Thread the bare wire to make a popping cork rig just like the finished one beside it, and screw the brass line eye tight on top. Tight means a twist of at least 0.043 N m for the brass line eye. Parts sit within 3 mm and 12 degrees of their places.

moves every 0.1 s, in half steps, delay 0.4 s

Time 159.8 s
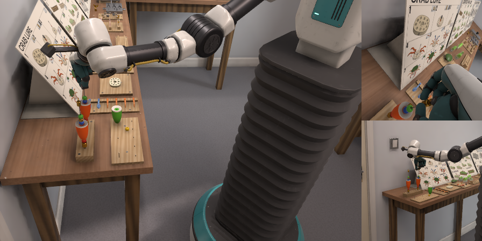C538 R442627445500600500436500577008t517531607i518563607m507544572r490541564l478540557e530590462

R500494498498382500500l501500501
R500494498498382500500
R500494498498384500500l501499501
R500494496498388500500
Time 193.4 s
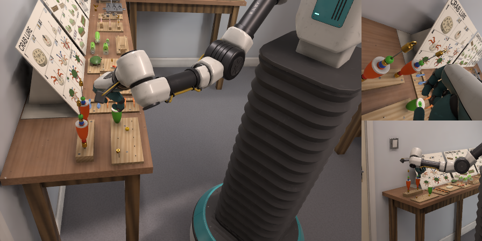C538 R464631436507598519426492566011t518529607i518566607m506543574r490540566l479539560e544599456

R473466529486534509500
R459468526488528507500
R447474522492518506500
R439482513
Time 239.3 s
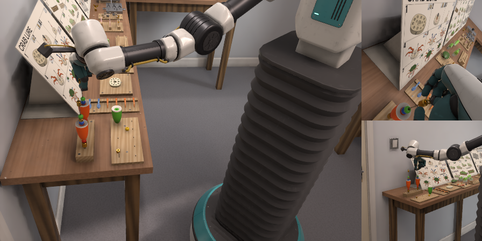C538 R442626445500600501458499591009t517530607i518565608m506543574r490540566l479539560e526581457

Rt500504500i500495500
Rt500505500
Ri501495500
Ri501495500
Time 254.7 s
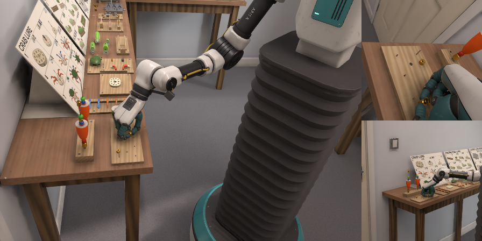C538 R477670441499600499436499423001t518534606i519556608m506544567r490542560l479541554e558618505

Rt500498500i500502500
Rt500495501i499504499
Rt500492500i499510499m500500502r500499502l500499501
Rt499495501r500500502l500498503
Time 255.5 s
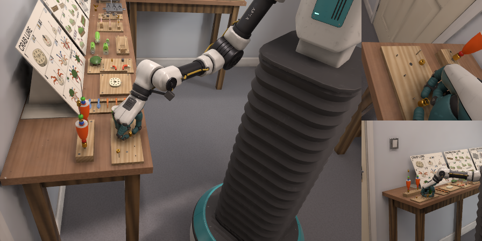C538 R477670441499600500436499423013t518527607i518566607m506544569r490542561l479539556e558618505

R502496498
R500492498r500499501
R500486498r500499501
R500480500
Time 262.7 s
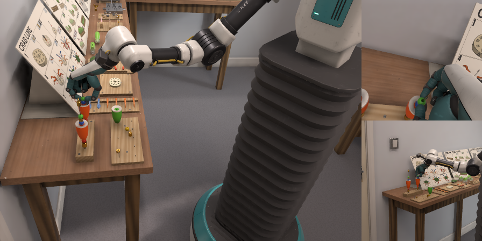C538 R441640445495597475401499517003t518533606i518558608m507544568r490541560l479540555e538608491

hold
R502492500
hold
hold
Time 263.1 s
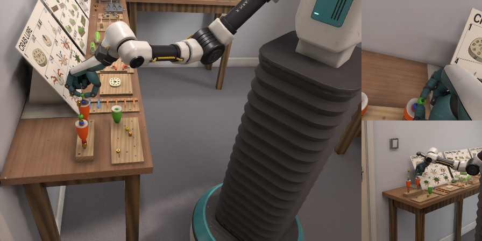C538 R441636445495597475401499517003t518533606i518558608m507544567r490541560l479540555e537607492

R502488498
R502478498
R502468500
R504464500
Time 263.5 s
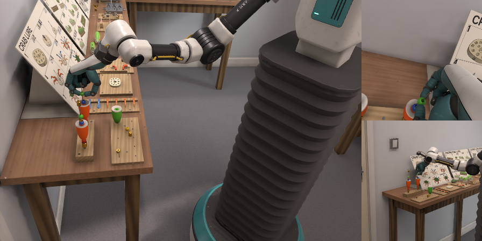C538 R441636445495597475401499517003t518533606i518558608m507544567r490541560l479540555e537607492

R502460500
R502460500
R502462500
R506464500
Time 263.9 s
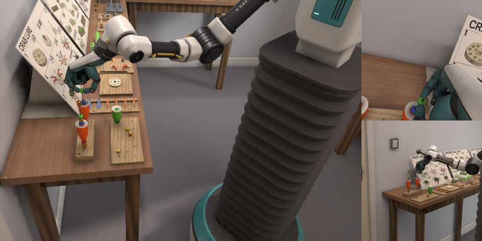C538 R441631445495597475401499517003t518533606i518558608m507544567r490541560l479540555e536606492

R516464503
R532468505
R558482509500498500500
R578504508500496500500
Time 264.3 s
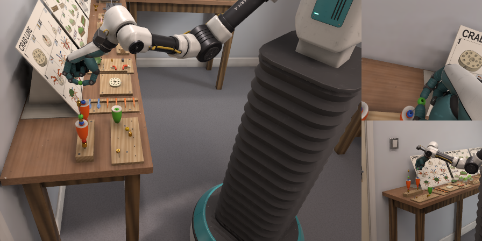C538 R441624445495597475401499517003t518533606i518558608m507544567r490541560l479540555e534605492

R582540494500488500500
R575572479500478502500
R566592467500472502500
R558600463498470504500
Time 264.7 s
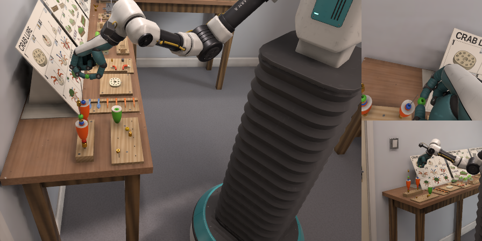C538 R450622446495597475401499516003t518533606i518558608m507544567r490541560l479540555e538608497

R550602460498472504500
R542598462500474504500
R536592466500478502500
R529586471500484502500
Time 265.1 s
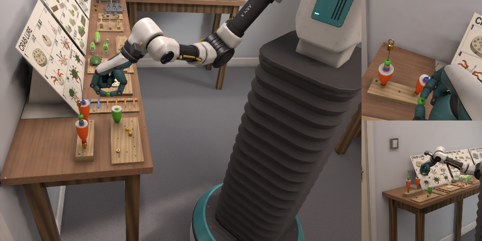C538 R464641440498597474400497497003t518533606i518558608m507544567r490541560l479540555e551616500

R521574479
R515562485
R510544490
R508530494
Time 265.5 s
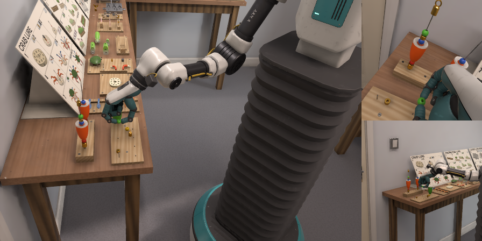C538 R471659434500597474402496483003t518533606i518558608m507544567r490541560l479540555e561620497

R504514498
hold
hold
hold
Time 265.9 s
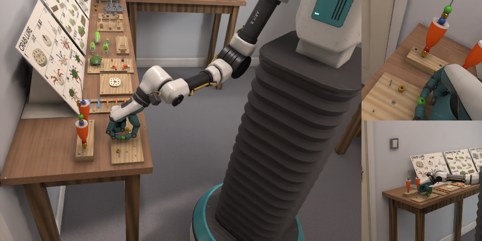C538 R472668432500597474402495483003t518533606i518558608m507544567r490541560l479540555e564621494

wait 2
R502500500
R502502500
R504504500
R504504498
R504504500
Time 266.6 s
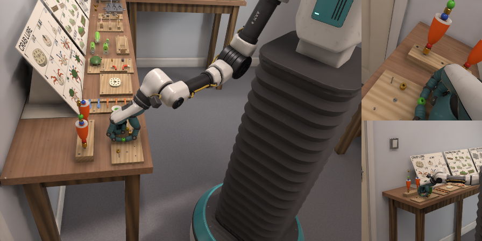C538 R472668432500597474402495483003t518533606i518558608m507544567r490541560l479540555e564621494

R502504500
R502504500
R502504500
R502496500
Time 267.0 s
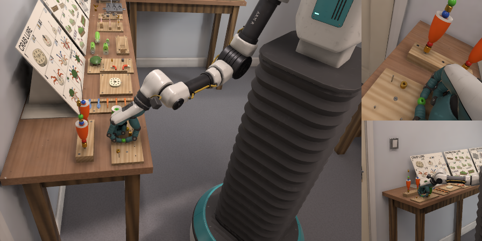C538 R473670432500597474402495483003t518533606i518558608m507544567r490541560l479540555e564621494

hold
R500496498
Rt499503498i500498499r500501499
hold
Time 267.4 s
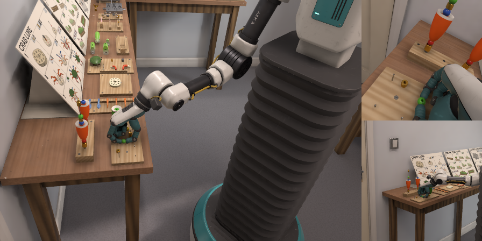C538 R473670432500596474402495483002t518534606i518558608m507544567r490541560l479540555e564621494

hold
Rt500501499i500498499
Rt501500500i500499500
Rt501498501i500501500
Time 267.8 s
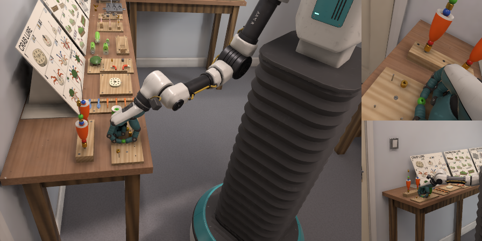C538 R473670432500597474402495483002t518534606i518558608m507544567r490541560l479540555e564621494

Rt501495502i500503500
Rt499493501i499507499m500500501r500499501l500500501
Rt499493501m500500504r500498503l500500502
Rt499494501m500500505r500498503
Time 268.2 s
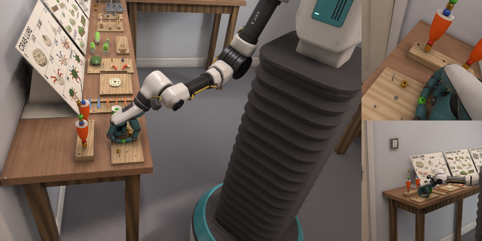C538 R473670432500597474402495483003t518534606i518559608m507544567r490542560l478540555e564621494

Rt500497499i500501500m500500505r500499503l500500502
Rl500500502
Rr500500502
hold
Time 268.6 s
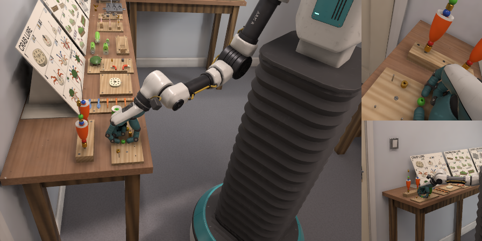C538 R473670432500597474402495483013t517527607i517566607m507544570r490540562l478540556e564621494

R504492500t500501500r500501502l501499502
R504486500t500502501
R502478500t500503500l500499501
R498474496500502500500t500502500
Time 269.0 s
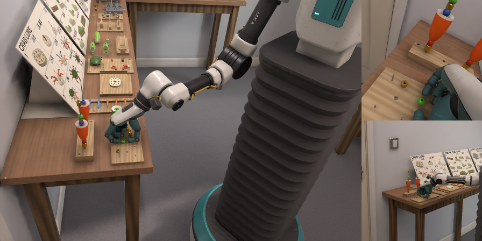C538 R473670432500597474402495483015t518525606i517566608m507544574r490540565l478540558e564621494

R497472484500508500500
R495476474500516500500
R496482464500526502500
R498490464500530502500l501500500
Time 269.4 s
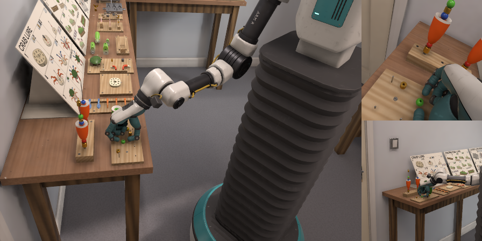C538 R473667432500597474401495484012t518528606i517566608m507544574r490540566l478539560e564621494

R500494464500528502500
R499496474500520500500
R501496486500510500500
hold
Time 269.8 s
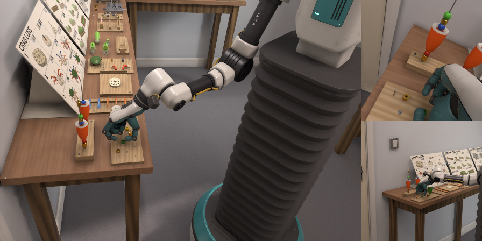C538 R471664426495596474400495501012t518528606i517566608m507544574r490540566l479539560e565620485

R502496500
hold
R502496498
R500498496
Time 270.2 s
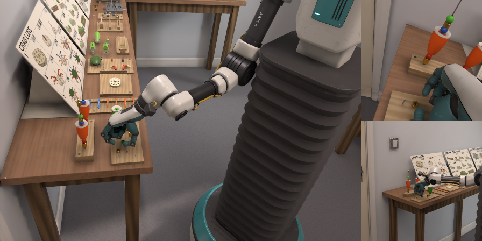C538 R471664423493596474400495508012t518528606i517566608m507544574r490540566l479539560e565620480

R500502494
R498504494502500502500
R500506494
R498508496
R498510496
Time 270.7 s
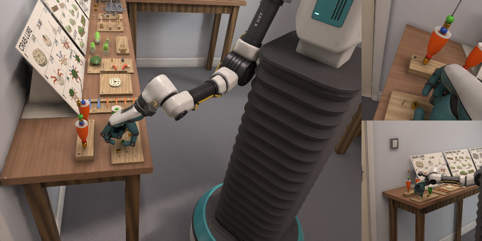C538 R471664423493596474400495508012t518528606i517566608m507544574r490540566l479539560e565619480

R498510498
R500508498
R502508500
R502506500
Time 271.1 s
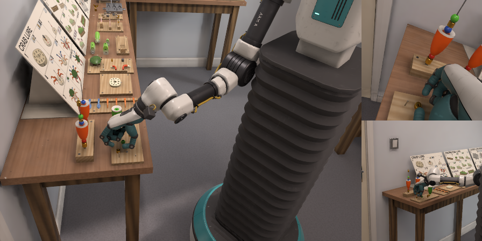C538 R470666422492597475400494508012t518528606i517566608m507544574r490540566l479539560e564619478

R502504500
R502504500
R502504500
R502504500
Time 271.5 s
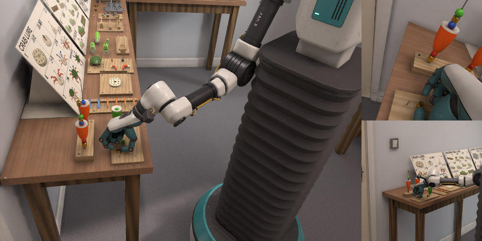C538 R470669421492597475400494508012t518528606i517566608m507544574r490540566l479539560e564619478

R502504500
R502496500
R502496500t500500501
hold
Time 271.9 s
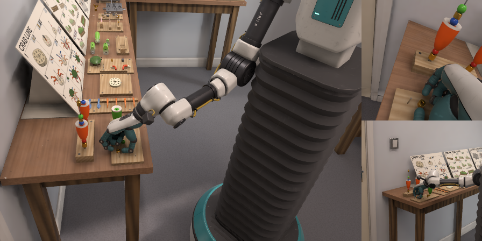C538 R470670422492597475400494508012t518528606i517566608m507544574r490540566l479539560e564619478

hold
hold
hold
Rt500505500i501496500
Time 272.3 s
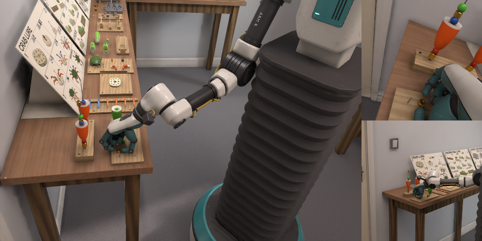C538 R470670422492597475400494508012t518528606i517566608m507544574r490540566l479539560e564619478

hold
Ri500495500
R502498500i500495500
Rt500501500i500495500
Rt500501500i501495500
Rt500502500i501495500
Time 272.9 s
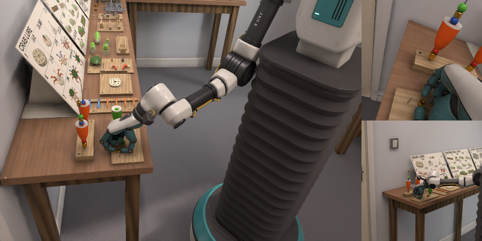C538 R470670422492597475400494508006t518532606i518563608m507544574r490540566l479539560e564619478

Rt500500499i500499499
Rt500502498i500498498m500500498r500500498l500500498
Rm500500497r500500497
Rt500504499i501496499m500500497l500500497
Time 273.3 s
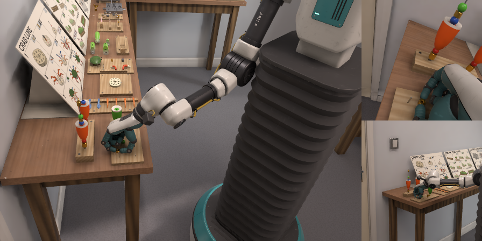C538 R470670422492597475400494508002t518533606i519557608m507544574r490540566l479539560e564619478

Rm500500497r499500497
Rm500500497r499500497l501500498
Ri500496498m500500497l501501498
R502498498m500500497r500500497l501501498
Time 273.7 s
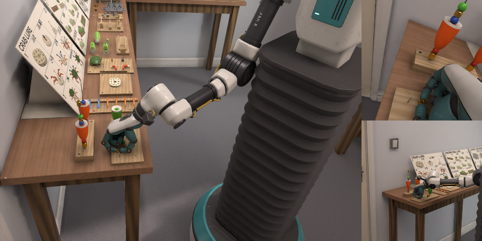C538 R470670422492597475400494508001t518534606i519557608m507544571r491540563l479539557e564619478

hold
Ri501497498m500500497r500501498l500500498
Rt500501500i500498499m500501499l500501499
R502496500m500500501r500501500
R502490500l500500501
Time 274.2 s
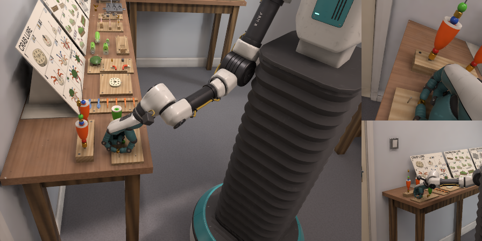C538 R470670422492597475400494508001t518534606i518557608m507544566r490540559l479540554e564619478

R502480500m500500502r500500501
R500466502
R496450508
R487430515
R477412523
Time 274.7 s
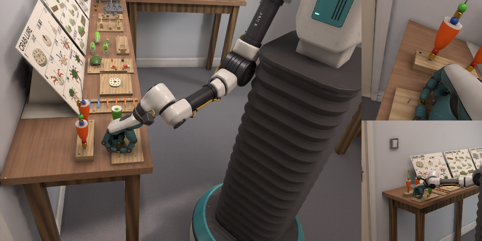C538 R470669422492597475400494508002t518534607i518557608m507544567r490541559l478541554e564619478

R467398528
R462390532500502498500
R462386534500504498500
R460388538500506500500
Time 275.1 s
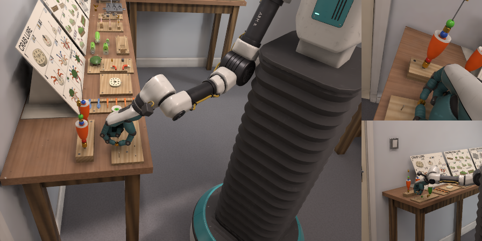C538 R468659424492597475400494508002t518534607i518557608m507544567r490541560l478540554e562619480

R458394542500508500500
R454412548500510500500
R447436554500508500500
R443462555500506498500t501502499r500500501
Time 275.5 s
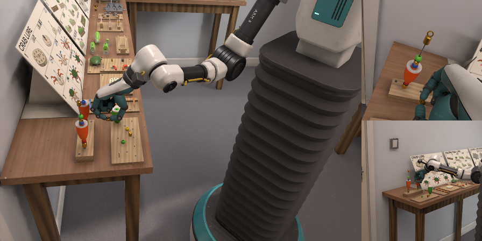C538 R459636431492596475401494510002t518534607i518557608m507544567r490541560l478540554e552615484

R448482550500506498500
R458490540500506500500
R473496527
R483496517
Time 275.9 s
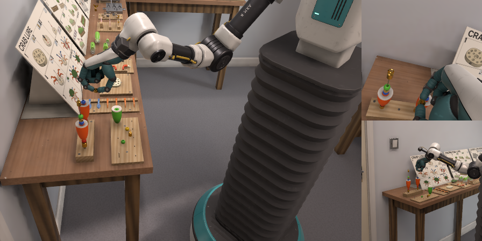C538 R450624440491596475401495515002t518534607i518557608m507544567r490541560l478540554e540609491

R494498508
hold
hold
hold
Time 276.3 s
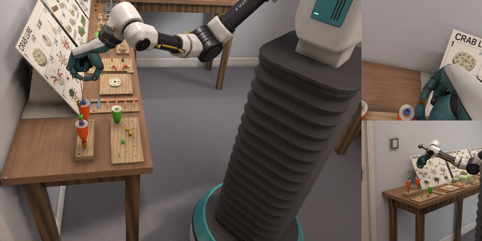C538 R442623447491597475402496518002t518534607i518557608m507544567r490541561l478540554e535606495

R502498496
R500498492
R499498488
R498498490
R500500492
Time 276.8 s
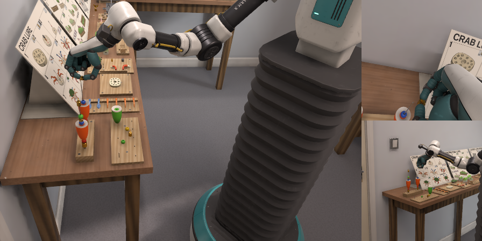C538 R441623448491597476402495518002t518534607i518557608m507544567r490541561l478540554e535606495

R502502494
R502502496
R502504498
R502504498
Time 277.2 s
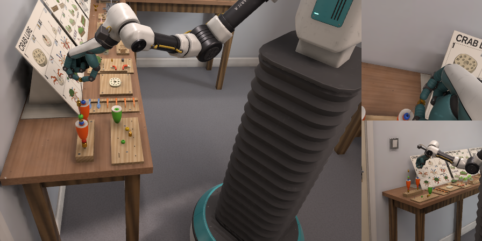C538 R440624446491597476402495518002t518534607i518557608m507544567r490541561l478540554e535606492

R502504500
R502500500
hold
hold
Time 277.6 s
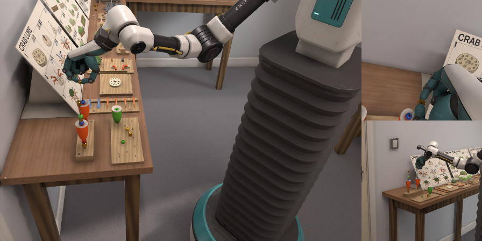C538 R440625445491597476402495518002t518534607i518557608m507544567r490541561l478540554e535606492

hold
R504498500
R502502500
R502506500
R504506502
R504504502
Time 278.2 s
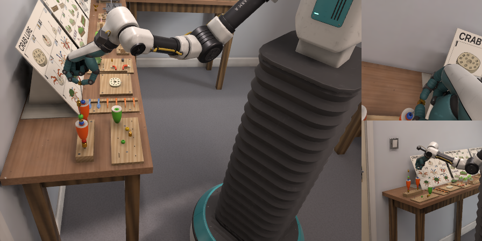C538 R440625445491597476402495518002t518534607i518557608m507544567r490541561l478540554e536606492

R504504500
hold
R504500498
hold
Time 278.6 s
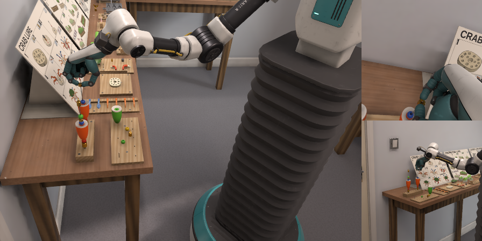C538 R440627445491597476402495518002t518534607i518557608m507544567r490541561l478540554e536606492

hold
hold
R502512500
R504530500t500503499
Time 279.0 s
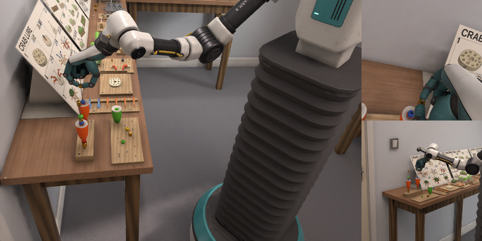C538 R440628445491597476402495518002t518534607i518557608m507544567r490541561l478540554e536607492

R506544500
R504542500
R502534498
R502524498
R502510498
